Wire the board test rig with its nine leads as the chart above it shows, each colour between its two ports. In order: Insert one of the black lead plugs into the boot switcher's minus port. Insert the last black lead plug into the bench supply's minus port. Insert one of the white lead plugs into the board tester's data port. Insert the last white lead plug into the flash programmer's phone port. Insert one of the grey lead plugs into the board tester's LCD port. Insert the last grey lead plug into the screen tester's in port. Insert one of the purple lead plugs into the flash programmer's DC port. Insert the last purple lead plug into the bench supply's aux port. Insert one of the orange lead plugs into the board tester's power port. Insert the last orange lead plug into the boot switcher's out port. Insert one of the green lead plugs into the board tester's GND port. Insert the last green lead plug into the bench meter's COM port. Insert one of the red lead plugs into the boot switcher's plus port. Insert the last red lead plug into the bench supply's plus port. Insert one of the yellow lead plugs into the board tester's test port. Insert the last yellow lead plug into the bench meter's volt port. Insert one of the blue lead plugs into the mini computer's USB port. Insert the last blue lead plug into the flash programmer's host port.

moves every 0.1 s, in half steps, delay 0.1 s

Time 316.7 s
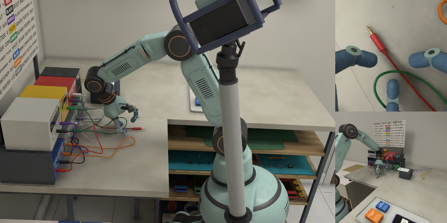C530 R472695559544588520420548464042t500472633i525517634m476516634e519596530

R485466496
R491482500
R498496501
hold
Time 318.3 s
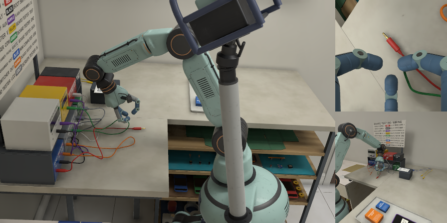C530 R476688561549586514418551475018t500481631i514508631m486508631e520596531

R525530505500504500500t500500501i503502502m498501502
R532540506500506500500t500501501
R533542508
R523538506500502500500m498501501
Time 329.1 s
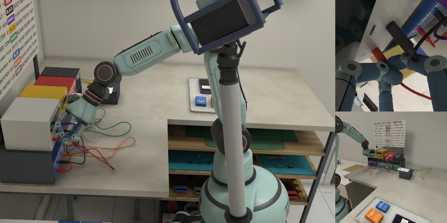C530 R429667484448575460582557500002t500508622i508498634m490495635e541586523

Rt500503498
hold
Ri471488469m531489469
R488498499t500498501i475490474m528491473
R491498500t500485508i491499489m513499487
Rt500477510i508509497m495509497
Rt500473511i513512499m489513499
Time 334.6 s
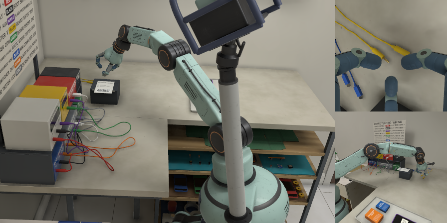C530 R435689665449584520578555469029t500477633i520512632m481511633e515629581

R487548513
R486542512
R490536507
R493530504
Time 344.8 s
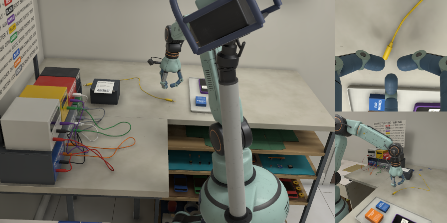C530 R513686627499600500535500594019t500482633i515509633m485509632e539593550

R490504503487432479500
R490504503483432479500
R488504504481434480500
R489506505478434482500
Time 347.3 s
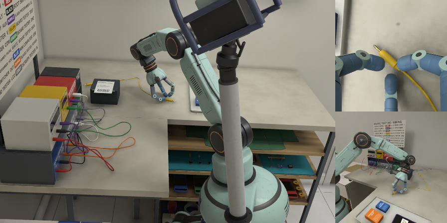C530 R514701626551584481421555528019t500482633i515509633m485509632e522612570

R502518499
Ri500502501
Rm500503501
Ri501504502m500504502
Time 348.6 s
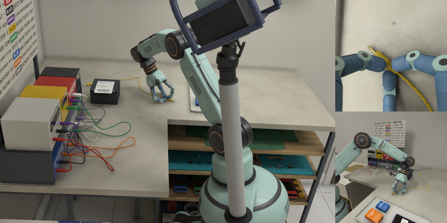C530 R514703626551584482421554529009t500484632i510503632m489503633e522612570

Rt500502499i496501498m505500497
Rt500504498i495500496m506500496
hold
Rt500503499i495500497m506500497
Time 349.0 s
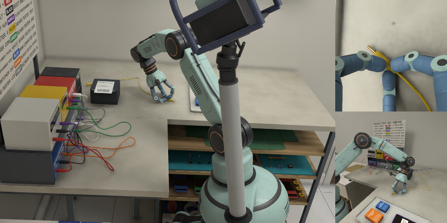C530 R514703626551584482421554529008t500485631i510503632m489503632e522612570

Rt500501500
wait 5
R505508497
R505502497
R504494498
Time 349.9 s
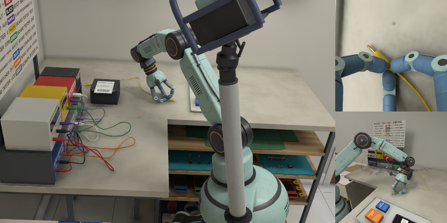C530 R514703626551584482421554529007t500486631i509503631m490503632e522612570

R502484499t500501500i495499497m506500497
R500472500t500502499i494499497m506499497
R500464500t500503499m507498496
R500462500i493498496
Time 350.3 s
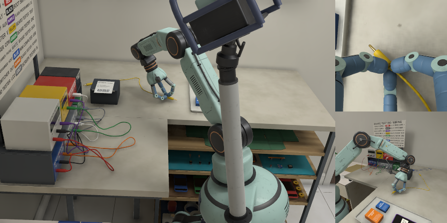C530 R514697626551584482421554528005t500487630i509503632m491503632e523610568

R500464500i492498495m508497495
R500474500t500502499i491497494m509497494
R500488500i490497493m509496493
Rt500504498i489496493m511496493
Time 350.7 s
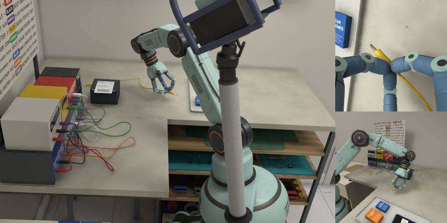C530 R514692626551584482421554528004t500489630i509503632m491503632e524609567

Rt500504498i488496492m511495492
Rt500505498i488495491m512495491
Ri487495491m513495491
Rt500504499
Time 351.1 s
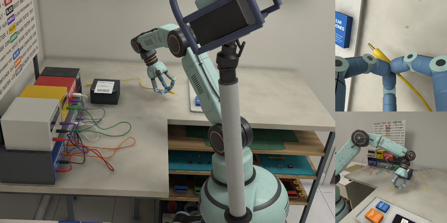C530 R514692626551584482421555528002t500491629i508502632m492502632e524609567

R500484500t500504498
R503462501t500505498i486495490m514495490
R517444503
R538436505
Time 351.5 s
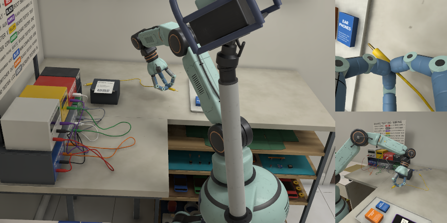C530 R516684626551584482421554528001t500491630i508502633m492502633e525607565

R558436509
R571446512
R578452513
R578452513
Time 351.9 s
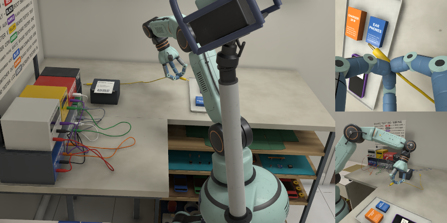C530 R531672629551584481421554528001t500491630i508502633m492502633e533601562

R578450513
R577452511
R580452512
R578452513
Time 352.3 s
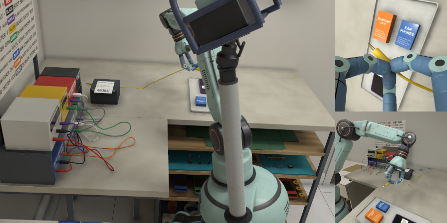C530 R548661631551584481421554528001t500491630i508502633m492502633e539597560

R576452513
R578452513
R578452513
R578452513
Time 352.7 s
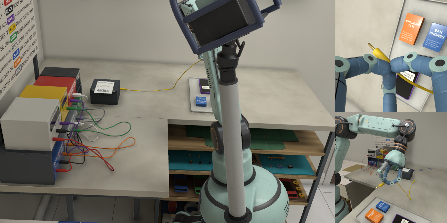C530 R565650634551584481421554528001t500491630i508502633m492502633e545595559

R578452513
R578452513
R571456512
R565458510
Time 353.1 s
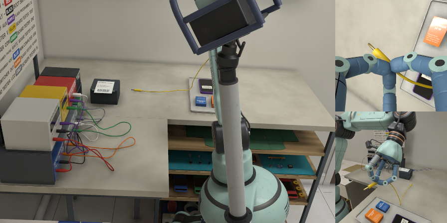C530 R582640636551584481421554528001t500491630i508502633m492502633e551594561

R554466509
R538476505
R520488504
R505496502
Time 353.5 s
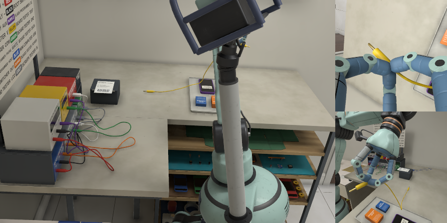C530 R591634638551584481421554528001t500491630i508502633m492502633e554595564

hold
R500500500
hold
hold
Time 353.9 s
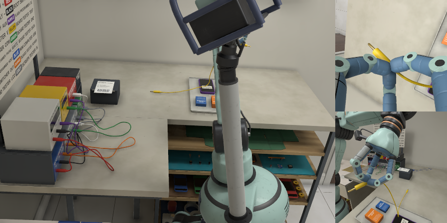C530 R591634638551584481421555528001t500491630i508502633m492502633e554595564

hold
hold
hold
R478500496503504501500
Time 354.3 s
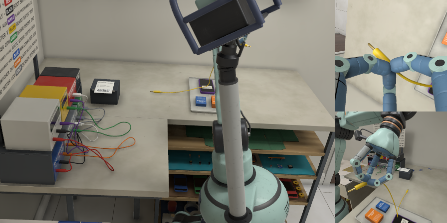C530 R591634638551584481421555528001t500491630i508502633m492502633e554595564

R451502491506510504500
R425502488509518504500
R411502487512524505500
R403502486513526507500
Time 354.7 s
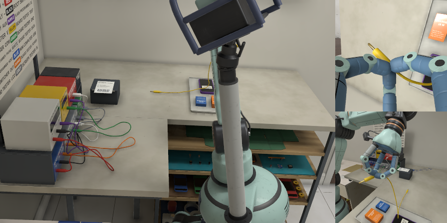C530 R576635636547586481424550542001t500491630i508502633m492502633e550595561

R403502484513528509500
R403502484513532509500
R403504486512534510500
R403504486512536510500t500506497i486494490m514494490
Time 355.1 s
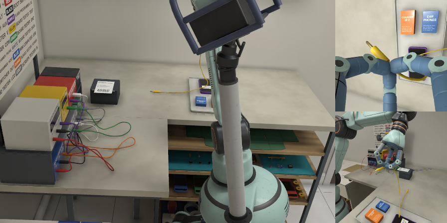C530 R554635632537591481434541563000t500491630i507502632m493502632e545595560

R403502486512536510500
R402504482513538512500m514494489
R405504480511540513500t500507496i485494489m515494489
R406506473508542512500
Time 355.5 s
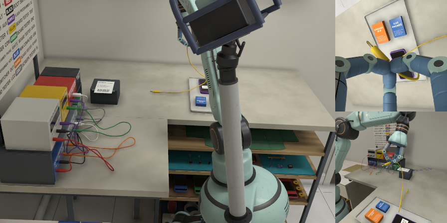C530 R533636628525595480452530583000t500491631i507502633m493502633e541596559

R409508465508544512500
R412510454508546512500
R421512445505546511500
R428514436504546512500
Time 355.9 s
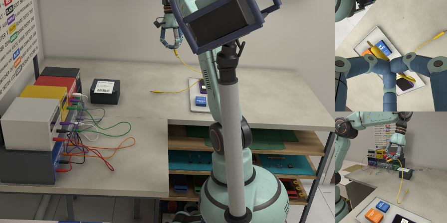C530 R513638619512597480481522596000t500491631i507502634m493502634e539593553

R434516430502546513500
R439518423500548513500
R447518421499548512500
R447520417496548511500
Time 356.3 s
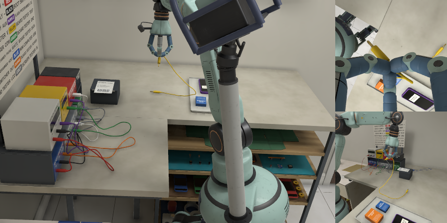C530 R499642603497598479514521597000t500491631i507502634m493502634e541588539

R447520417495548512500
R448520419494548510500
R449518420492546511500
R449518420490544512500
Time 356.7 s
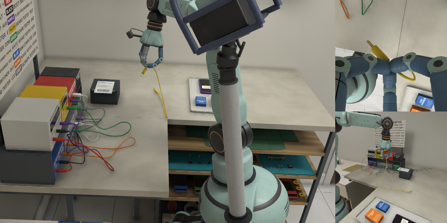C530 R487647585483596479545527585000t500491631i507502634m493502634e547585526

R447520417487544511500
R448522419487544511500
R449526420487544511500
R448534423485542510500
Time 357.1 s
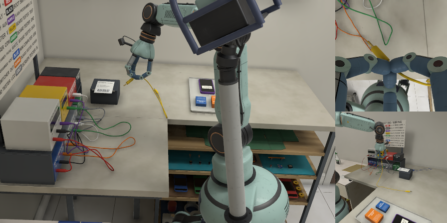C530 R475652566469593479568538563000t500491631i507502634m493502634e555583517

R451540428483540511500
R450550431483540511500
R453558437482538509500
R455566442482534509500
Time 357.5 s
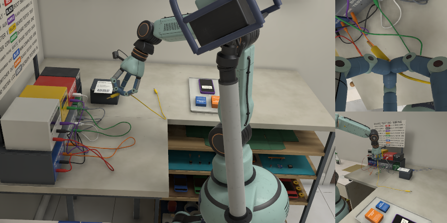C530 R464663551456587479580549536000t500491631i507502634m493502634e559582516

R456572448482532509500
R459578453482532509500
R460580455482530509500
R460580455481528507500
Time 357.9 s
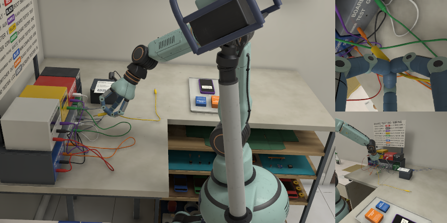C530 R454679540446582479582556509000t500491631i507502634m493502634e555583521

R457578459481526507500
R449568470484522508500t500508495m515493488
R445556483487518506500
R449540492493512504500i485493488
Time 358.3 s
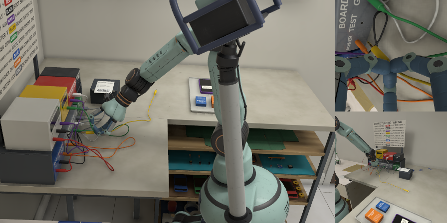C530 R443693533439577479579560488000t500492631i507502634m493502634e542586526

R459526498
R479512502
hold
R500500500498500501500
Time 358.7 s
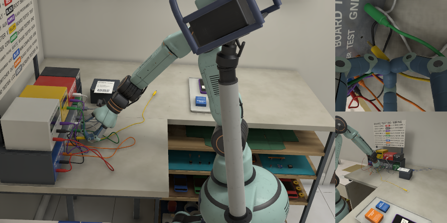C530 R438697533438576479579560486000t500492631i507502634m493502634e536588528

hold
R500500500500500500500
R500500500
R498500501t500508494i484493486m516492486
R491498500499504507500t500509494i483492486m517492486
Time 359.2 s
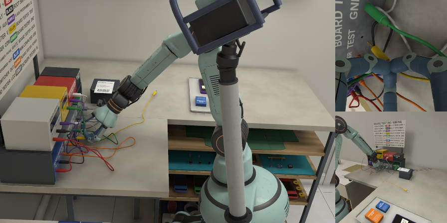C530 R438697533438576479579560486000t500492631i507502634m493502634e536588528

R485498501499508512500
R488502499502506508500
R492504497
R493504495
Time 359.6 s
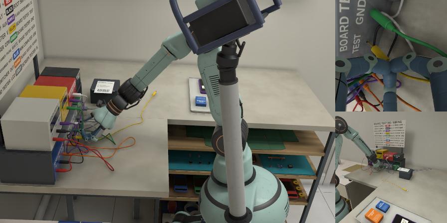C530 R435697533433572481575564483000t500492632i507502634m493502634e535588528

R493504495
R495502498
R494500501
R495498503
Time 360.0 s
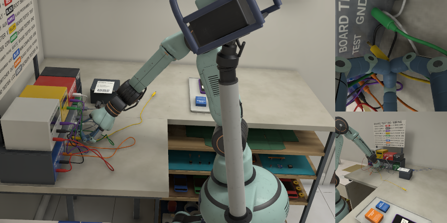C530 R434697532433572481574565483000t500492632i507502634m493502634e534589528

R495498503
hold
R496500500
hold
hold
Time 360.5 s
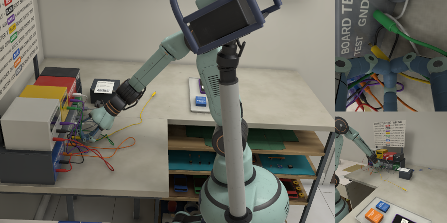C530 R434697533433572481574565483000t500492632i507502634m493502634e534589528

R489500501t500511492i480490482m520490482
R483500502t500517486i474487472m526486471
R482502500t500517485i473486470m527486470
R481500498t500517485
R475500499t500517485
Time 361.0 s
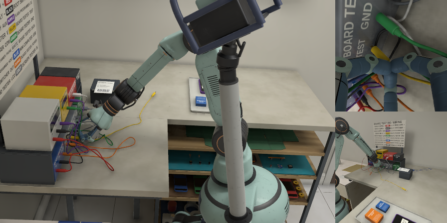C530 R432697533433572481575565483000t500493631i507503634m493503634e532589529

R473500500
R478502500
hold
hold
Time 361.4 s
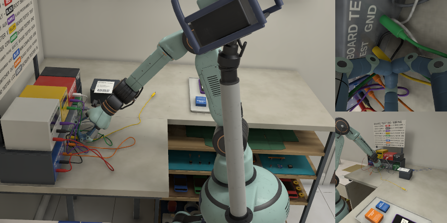C530 R431697533434572481575564483000t500494631i507504634m493504634e531590529

R479502502
R477500503
hold
Ri472484470m528483470
R477504498
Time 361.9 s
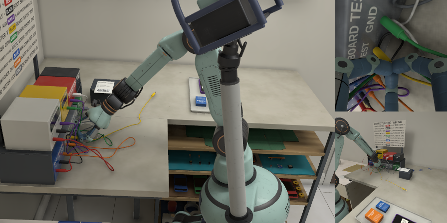C530 R431696533434572481575564483000t500494631i507505634m493505634e531590529

R478508496
R478506496
hold
R477504498
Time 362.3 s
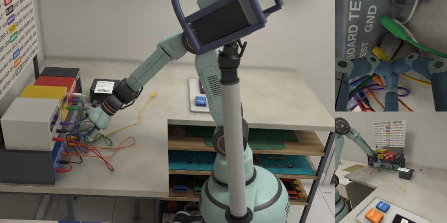C530 R431697533433572481575564483000t500494631i507505634m493505634e531590529

R478502500
hold
hold
R484504499
R491504500
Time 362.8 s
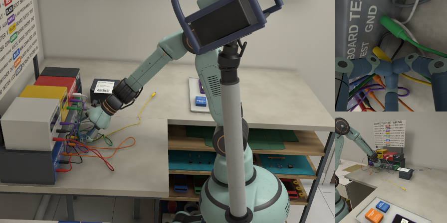C530 R431697533434572481575564483000t500494631i507505634m493505634e531590529

R497504499
R504502500
R511502499
R518504500
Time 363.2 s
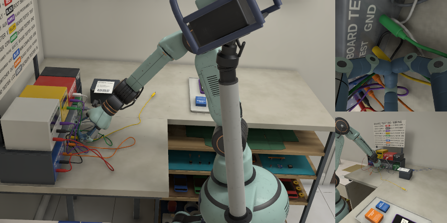C530 R431697533433572481574565483000t500493632i507503634m493503635e533589528

R527502500
R533500499t500519484i473488472m527487471
R538500499t500516486i476489476m524489475
R536502500t500514489i478491481m522490480
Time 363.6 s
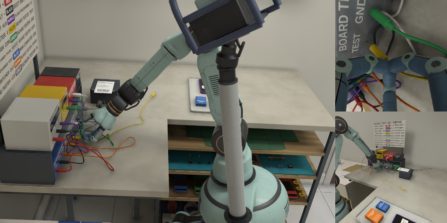C530 R437697533433572482574565483000t500492633i506500634m494501634e537588527

R522500500t500512491i481492484m519492483
Rt500509493i484494488m516493487
Rt500507495i487496491m512495491
Rt500504497i491498495m509497494
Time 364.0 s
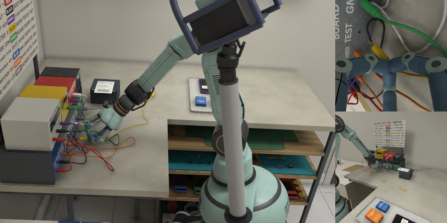C530 R441697533433572481574565483000t500492633i506501634m494501635e539587527

hold
hold
hold
Ri490497493
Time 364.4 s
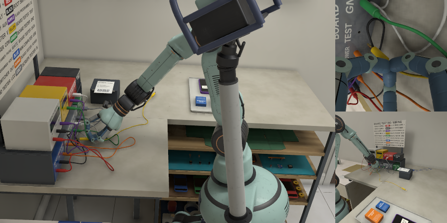C530 R441697533433572481574565483000t500491633i507501635m493501635e539587527

hold
Rt500506496i489497492m511496492
Ri488496492m512496491
Rt500507495i488496491m512495490
